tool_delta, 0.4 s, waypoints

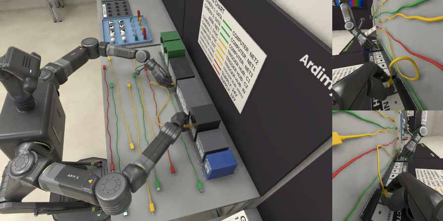R 104 845 587, 67 71 22, -32 0 95, 5, tips 20 34 124, 16 63 126, 6 46 62, -10 43 56, -22 42 51. L 33 846 886, 79 61 11, -14 1 99, 6, tips 19 -32 124, 16 -61 126, 7 -45 63, -10 -43 56, -22 -42 51. Base. Camera 1777, 0 78 63, 100 0 0

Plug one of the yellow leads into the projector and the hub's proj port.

R501495468514500514505t500496500i500501500m500500502r500499501l501499501 L500507468485501488504t501503500i500497500m500500500r500500500l501500500 B499500500
